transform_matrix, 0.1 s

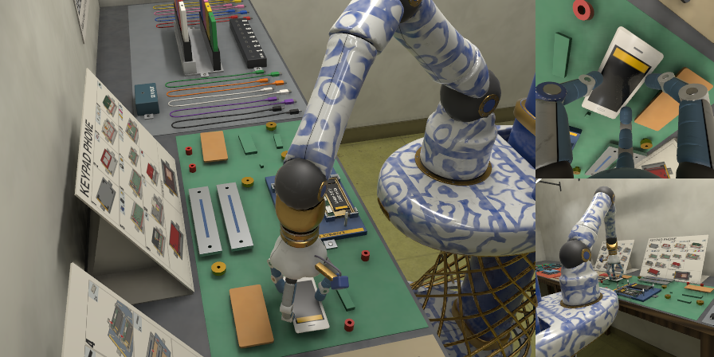R 478 244 34, 0 0 -100, 100 -5 0, 58, tips 0 -39 147, 30 20 147, -30 19 147. Base. Camera 662 822 768, -18 -77 -62, -97 23 -1
matrix: 0.045 0.999 -0.003 0.478 0.999 -0.045 -0.001 0.244 -0.001 -0.003 -1.000 0.034; gripper: 0.058; thumb: 0.000 -0.039 0.147; index: 0.030 0.020 0.147; middle: -0.030 0.019 0.147
base: 0.000 0.000 0.000

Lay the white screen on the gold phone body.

matrix: 0.045 0.999 -0.003 0.472 0.999 -0.045 -0.001 0.232 -0.001 -0.003 -1.000 0.058; gripper: 0.043; thumb: 0.000 -0.034 0.146; index: 0.027 0.016 0.146; middle: -0.028 0.016 0.146
